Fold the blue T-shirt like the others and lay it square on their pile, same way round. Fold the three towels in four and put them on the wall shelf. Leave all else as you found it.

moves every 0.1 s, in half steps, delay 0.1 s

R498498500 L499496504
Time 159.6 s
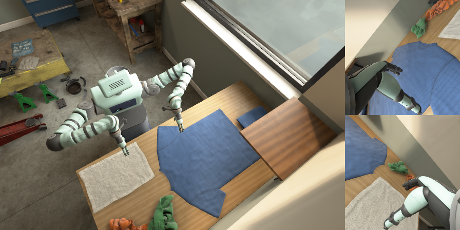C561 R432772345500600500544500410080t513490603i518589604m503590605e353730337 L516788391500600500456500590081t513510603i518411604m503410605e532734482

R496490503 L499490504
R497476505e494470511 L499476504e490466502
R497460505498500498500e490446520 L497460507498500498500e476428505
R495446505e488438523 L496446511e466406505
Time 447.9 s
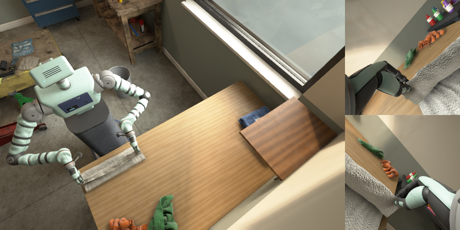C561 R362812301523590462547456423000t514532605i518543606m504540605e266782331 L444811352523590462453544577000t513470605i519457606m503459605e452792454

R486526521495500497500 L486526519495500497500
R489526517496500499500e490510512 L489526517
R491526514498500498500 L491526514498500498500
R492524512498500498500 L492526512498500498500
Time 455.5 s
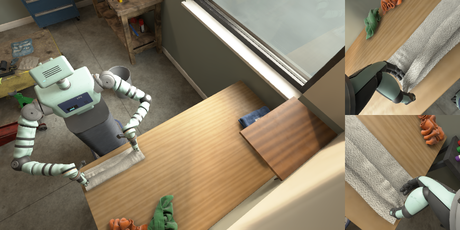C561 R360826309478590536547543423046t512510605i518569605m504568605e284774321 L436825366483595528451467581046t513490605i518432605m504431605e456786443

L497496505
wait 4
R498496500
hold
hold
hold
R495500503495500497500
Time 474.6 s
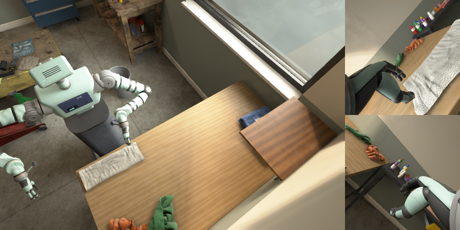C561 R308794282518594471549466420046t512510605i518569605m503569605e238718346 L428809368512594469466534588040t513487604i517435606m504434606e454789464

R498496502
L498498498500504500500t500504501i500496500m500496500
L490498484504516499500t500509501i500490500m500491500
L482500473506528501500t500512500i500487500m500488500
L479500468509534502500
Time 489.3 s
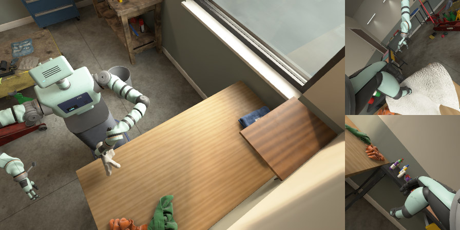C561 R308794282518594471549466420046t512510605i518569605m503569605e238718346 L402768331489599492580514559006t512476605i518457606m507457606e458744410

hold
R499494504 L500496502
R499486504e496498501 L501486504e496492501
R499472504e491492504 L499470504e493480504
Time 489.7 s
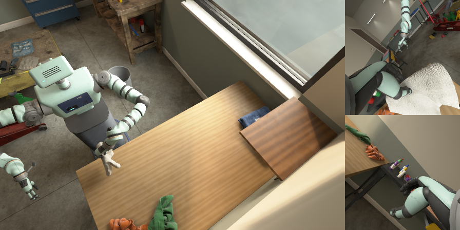C561 R308794282518594471549466420046t512510605i518569605m503569605e238718346 L402767331489599492580514559006t512476605i518457606m507457606e458744410

R497456505e483486508 L499458504498498500500e488470502
R495448507e484480510 L499450506e486464503
R497444507e486474509 L499444506e486460501
R499450504500500498500e487480507 L501452504e488464500
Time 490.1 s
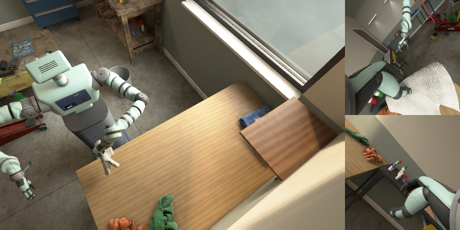C561 R308786282518594471549466420046t512510605i518569605m503569605e236713348 L401759331489599491579514559006t512476605i518457606m507457606e456737411

R500460502e487490505 L502462502e488468500
R498464502e488490502 L502464502e488468500
R498458502e489484504 L500458502e488464500
R501456504e491484504 L500458502e488462500
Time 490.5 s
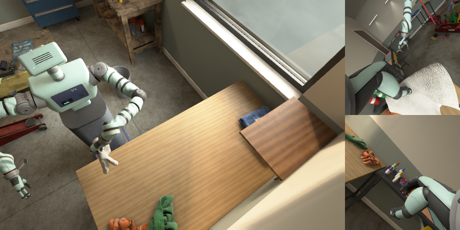C561 R308777282519594471549465420046t512510605i518569605m503569605e233708349 L402750331489599492579514559006t512476605i518457606m507457606e454729411

R499460506e490488502 L501462504e490466500
R501458504e492486502 L501460504e490464500
R500458502e492484502 L502458502e490464500
R500460502500500502500e492486502 L502460502e489466498
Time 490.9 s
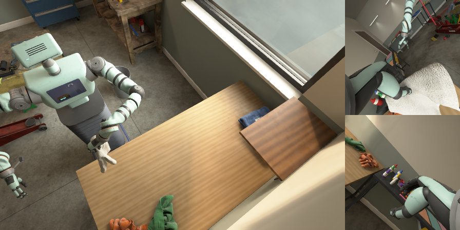C561 R308768282519594471549465420046t512510605i518569605m503569605e231704350 L401741331489599491579514559006t512476605i518457606m507457606e452720412

R501470504e492494502 L500470502e490472500
R501484504e492504502 L501484504
Re496508501
hold
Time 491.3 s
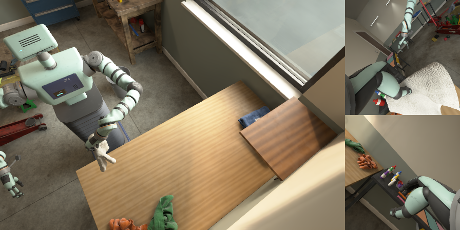C561 R308762282518594471549466420046t512510605i518569605m503569605e230702350 L402735331489599491579514559006t512476605i518457606m507457606e450714413

L500496502
hold
hold
R499494504
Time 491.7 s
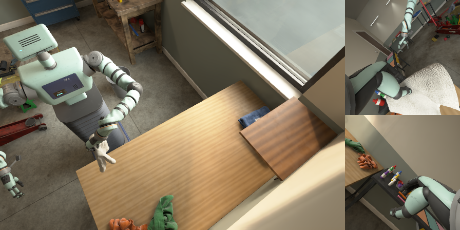C561 R308762282518594471549466420046t512510605i518569605m503569605e229702350 L402735331489599492579514559006t512476605i518457606m507457606e450714412

B499502499
B497505496
B496509493
B494514490
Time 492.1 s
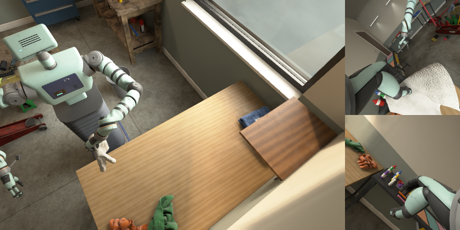C561 R307762283518594471549466420046t512510605i518569605m503569605e230702352 L401735331489599492580514559006t512476605i518457606m507457606e450714413

B491519486
B489523483
B488527481
B486531478
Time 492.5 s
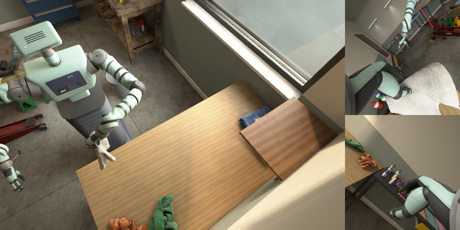C561 R306762292517594470545466418046t512510605i518569605m503569605e231702364 L402735336489599492582514556006t512476605i518457606m507457606e454714416

B484535475
B483538472
B481542469
B479546467
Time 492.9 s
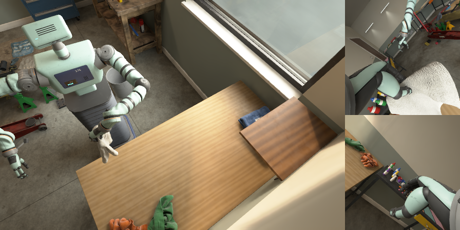C561 R305762308515594469539466414046t512510605i518569605m503569605e235702385 L404735345488599493586514549006t513476605i518457606m507457606e462714421

B478549465
B478552463
B476554461
B475557459
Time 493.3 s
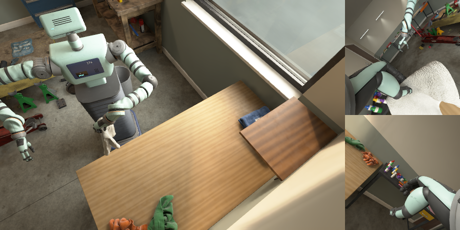C561 R305762332511594468530466411046t512510605i518569605m503569605e244702416 L407735358487599494591514540006t513476605i518457606m507457606e473714426

B474559457
B474561455
B473563454
B472565454
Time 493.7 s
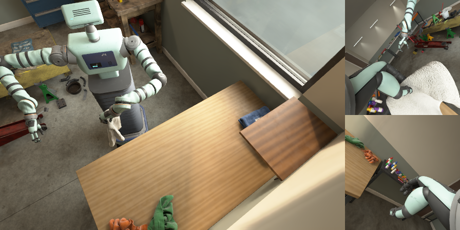C561 R308762360507594467517466408046t512510605i518569605m503569605e259702452 L412735372487599496595514527006t514476605i517457606m507457606e487714432

B472566453
B471567452
B471568451
L502496502500502500500 B471568451
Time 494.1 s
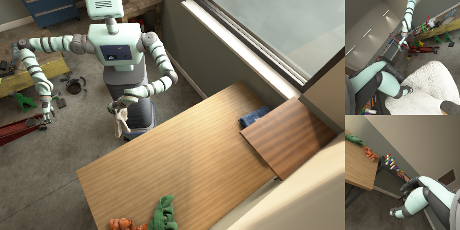C561 R316762391502594466504466406046t512510605i518569605m503569605e281702488 L422735388486599498598514513006t515476605i517457606m507457605e504714435

B471568451
Lm497510495 B471567452
B472566452
B472566453
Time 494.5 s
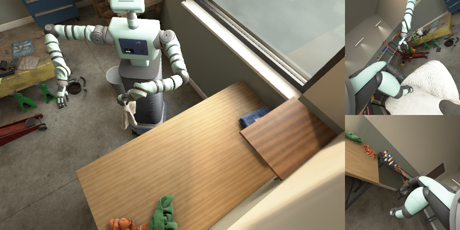C561 R329762421497594466490466407046t512510605i518569605m503569605e309702523 L433735402486599500599514498005t516475605i517457606m507458605e521714437

B472565453
B473563454
B474561456
B474559458
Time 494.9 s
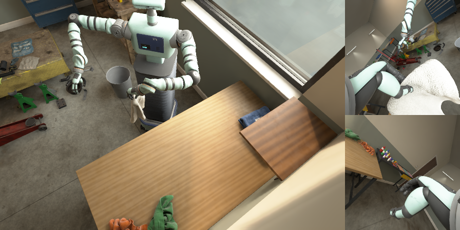C561 R345762448492594467476466409046t512510605i518569605m503569605e340702551 L445735413486599502598514483005t517475605i517457606m506459605e537714435

B475557459
B476555461
B478552463
B479548465
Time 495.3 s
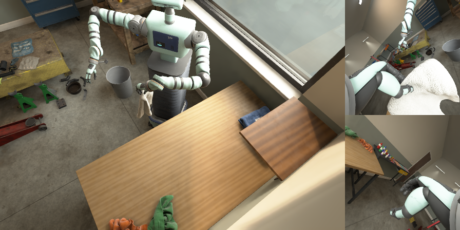C561 R363762469487594468465466413046t512510605i518569605m503569605e371702572 L458735422487599504595514471005t518475605i517457606m506459605e552714432

B480545467
B481542469
B483538472
B484534475
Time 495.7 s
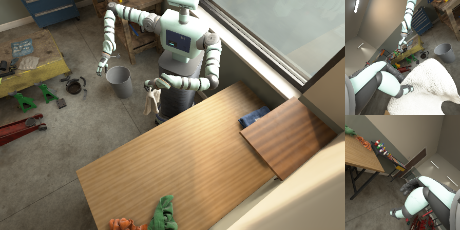C561 R379762484484594470456466417046t512510605i518569605m503569605e398702586 L469735428487599505591514461004t518475605i517457606m505459605e563714428

B486531478
B488527481
B490523484
B491518486
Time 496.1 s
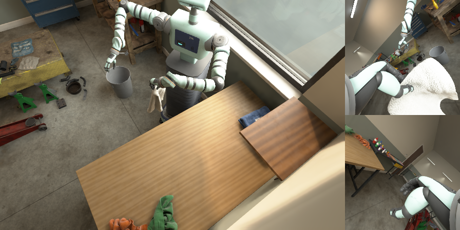C561 R392762494482594471450466420046t512510605i518569605m503569605e417702594 L477735431487599506588514455004t519475605i517457606m505459605e571714425

B493514489
B496509493
B498505497
hold
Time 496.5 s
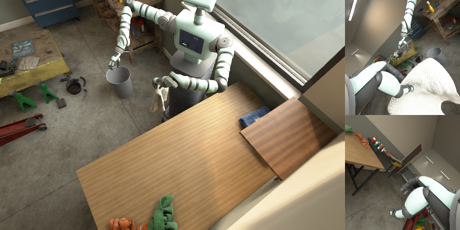C561 R397762498481594472448466422046t512510605i518569605m503569605e426702598 L481735433488599507587514452004t519475605i517457606m505460605e574714423

hold
hold
hold
L507496503500500500500
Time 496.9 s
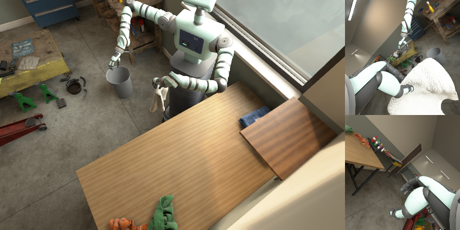C561 R397762498481594472447466422046t512510605i518569605m503569605e427702598 L480735433488599507587514452004t519475605i517457606m505460605e574714423

hold
hold
hold
hold
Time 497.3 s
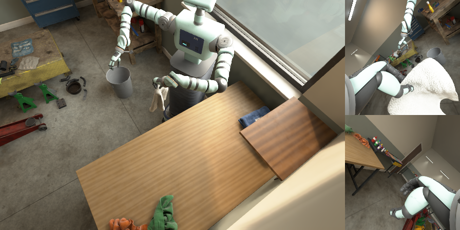C561 R397762498481594472448466422046t512510605i518569605m503569605e427702598 L481735433488599507587514452004t519475605i517457606m505460605e575714423

hold
hold
hold
hold
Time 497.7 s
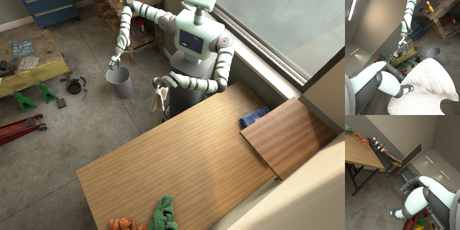C561 R397762498481594472448466422046t512510605i518569605m503569605e427702598 L480735433488599507587514452004t519475605i517457606m505460605e575714423

hold
hold
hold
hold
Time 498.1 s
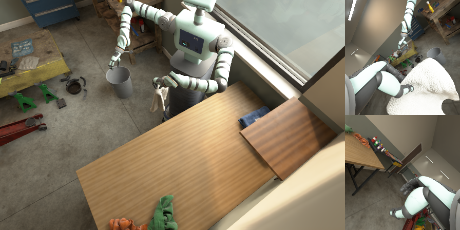C561 R397762498481594472448466422046t512510605i518569605m503569605e427702598 L480735433488599507587514452004t519475605i517457606m505460605e575714423

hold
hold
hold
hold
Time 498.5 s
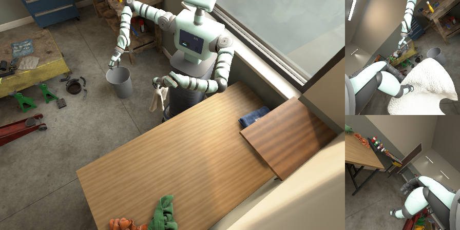C561 R397762498481594472448466422046t512510605i518569605m503569605e427702598 L480735433488599507587514452004t519475605i517457606m505460605e575714423

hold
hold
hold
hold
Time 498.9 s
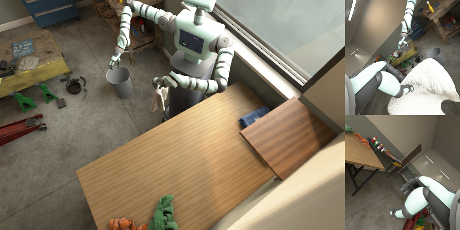C561 R397762498481594472448466422046t512510605i518569605m503569605e427702598 L480735433488599507587514452004t519475605i517457606m505460605e575714423

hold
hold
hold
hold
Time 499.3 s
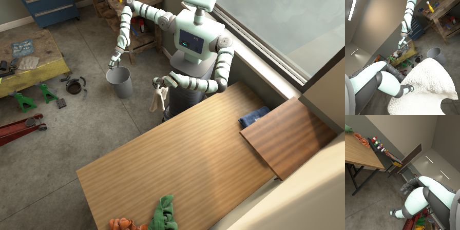C561 R397762498481594472448466422046t512510605i518569605m503569605e427702598 L480735433488599507587514452004t519475605i517457606m505460605e575714423

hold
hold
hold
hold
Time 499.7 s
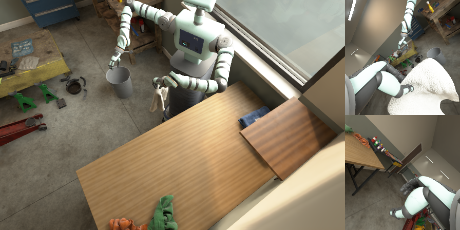C561 R397762498481594472448466422046t512510605i518569605m503569605e427702598 L480735433488599507587514452004t519475605i517457606m505460605e575714423

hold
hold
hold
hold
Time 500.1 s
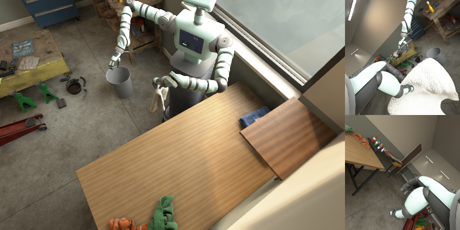C561 R397762498481594472448466422046t512510605i518569605m503569605e427702598 L480735433488599507587514452004t519475605i517457606m505460605e575714423

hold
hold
L507494496500498500500
L514492489500496502500e508512500
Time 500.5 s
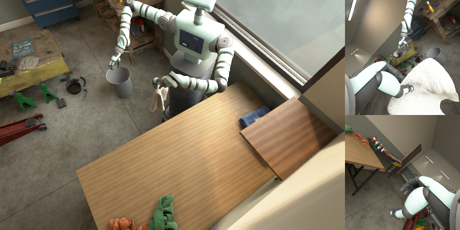C561 R397762498481594472448466422046t512510605i518569605m503569605e427702598 L480735433488599507587514452004t519475605i517457606m505460605e575714423

L521488481501492504500e512522500
L527484472503488504500e518526500
L535480462503482505500e523534501
L545476450501476506500e529540504
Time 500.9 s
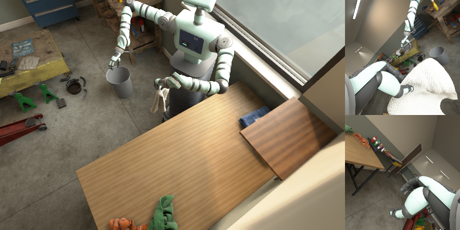C561 R397762498481594472448466422046t512510605i518569605m503569605e427702598 L483734430486599507589515457004t519475605i517457606m505459605e578718423

L555476440502470508500i498521490e534544505
L567474427502462510500e538548508
L581472416502452510500e539552512
L597468404500442510500t499469487m499510494e540554516
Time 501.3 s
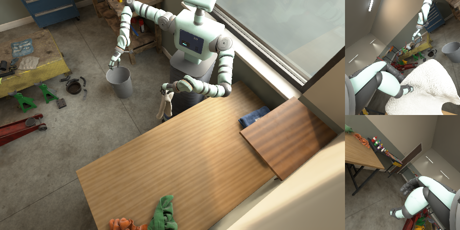C561 R397762498481594471448466422046t512510605i518569605m503569605e427702598 L495728415478597505595522480004t517475605i518457606m506459606e586728424

L617468396498432511500e541554520
L644466388496420511500e540556524
L678464385493404514500i497521489e536556527
L727460385488386513500t502468487e537552529
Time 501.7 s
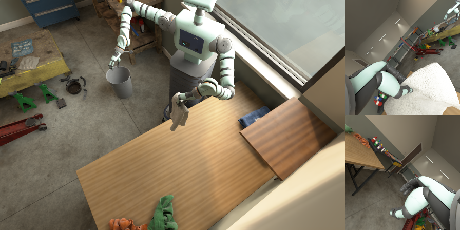C561 R397762498481594471448466422046t512510605i518569605m503569605e427702598 L519721391470595491591531529005t514475605i518457606m502458606e595740428

L807442394484358511500m503511494e554530524
L885398424478346511500e596484511
L889340477471374506500e595426486
L825318520473424499500m503513493e541386463
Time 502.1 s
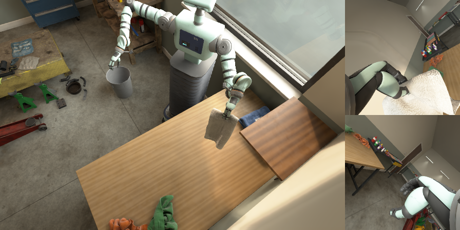C561 R397762498481594471448466422046t512510605i518569605m503569605e427702598 L585707366487589457523545586004t509475605i518460605m501457607e610745433

L756342541479460496500e501372457
L721378550480474494500t508468487e500370469
L713418560482474491500e512380487
L708460567482470491500e521404502
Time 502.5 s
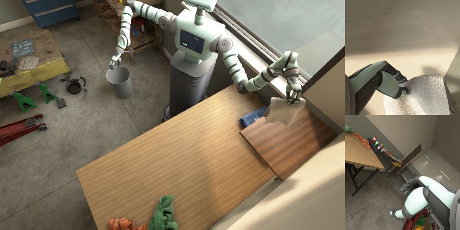C561 R398762498481594472448466422046t512510605i518569605m503569605e427702598 L648675372506581441489559580004t508475605i518461605m505456608e615717425

L691502567484466493500e520438508
L668536559486466493500e516460507
L634556548490470492500e509474506
L603564534493474493500e503482504
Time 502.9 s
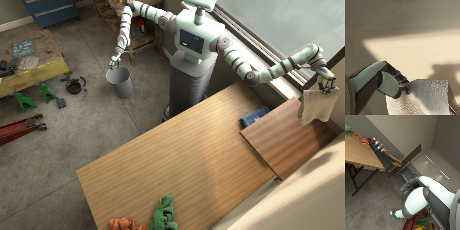C561 R398762498481594471448466422046t512510605i518569605m503569605e426702598 L690674384522573435475568569004t507474605i518461605m505456608e620701426

L574562523493480493500e500484502
L553556518494484493500e496484501
L539548512497486495500e498488500
L528538508497490496500e498494500
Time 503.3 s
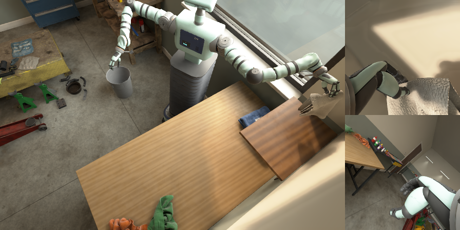C561 R398762498481594472448466422046t512510605i518569605m503569605e427702598 L709689390533568435468573560003t507474605i518461604m505455608e620697427

L518526507e496490501
L509514504500496498500e500496500
Le496500499
hold
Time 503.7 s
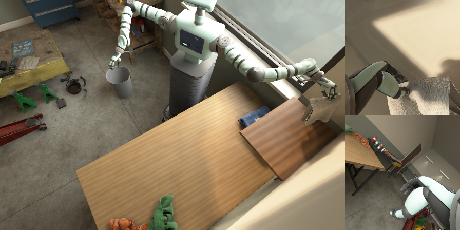C561 R398762498481594472448466422046t512510605i518569605m503569605e426702598 L713697390538567436466574558003t507474605i518461604m505455608e621695427

hold
hold
hold
hold
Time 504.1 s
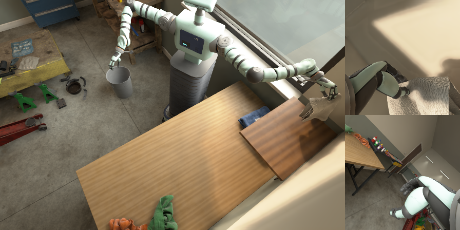C561 R398762498481594472448466422046t512510605i518569605m503569605e427702598 L713696390538567436466574558003t507474605i518461604m505455608e620695427

hold
L499496504
hold
hold
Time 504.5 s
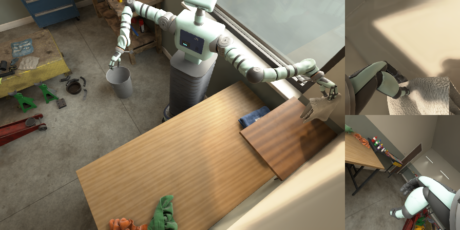C561 R398762498481594472448466422046t512510605i518569605m503569605e427702598 L713696390538567436466574558003t507474605i518461604m505455608e620695427

hold
hold
hold
hold
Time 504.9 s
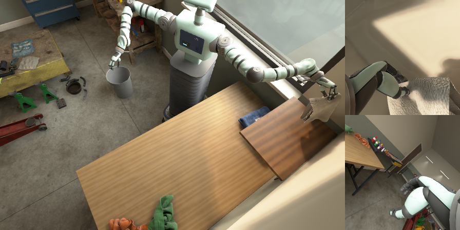C561 R398762498481594472448466422046t512510605i518569605m503569605e427702598 L713696390538567436466574558003t507474605i518461604m505455608e620695427

hold
hold
hold
hold
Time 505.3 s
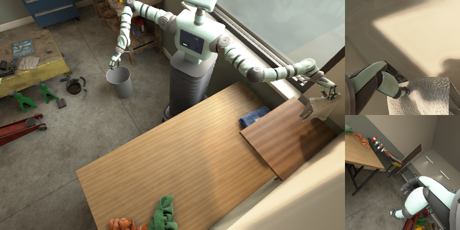C561 R398762498481594472448466422046t512510605i518569605m503569605e427702598 L713696390538567436466574558003t507474605i518461604m505455608e620695427

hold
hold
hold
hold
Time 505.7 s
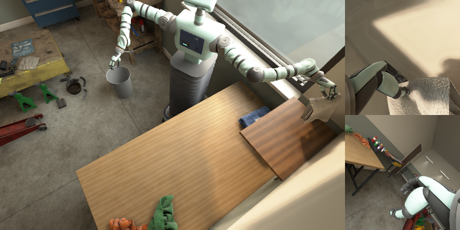C561 R398762498481594472448466422046t512510605i518569605m503569605e427702598 L713696390538567436466574558003t507474605i518461604m505455608e620695427

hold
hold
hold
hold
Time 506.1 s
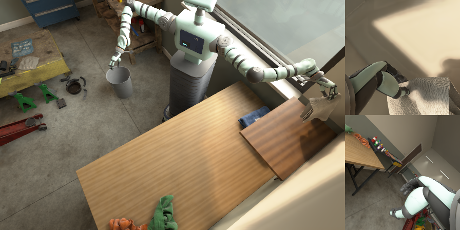C561 R398762498481594472448466422046t512510605i518569605m503569605e427702598 L713696390538567436466574558003t507474605i518461604m505455608e620695427

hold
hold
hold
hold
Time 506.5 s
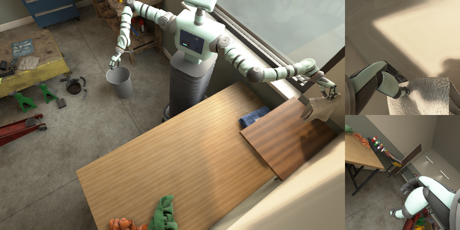C561 R398762498481594472448466422046t512510605i518569605m503569605e427702598 L713696390538567436466574558003t507474605i518461604m505455608e620695427

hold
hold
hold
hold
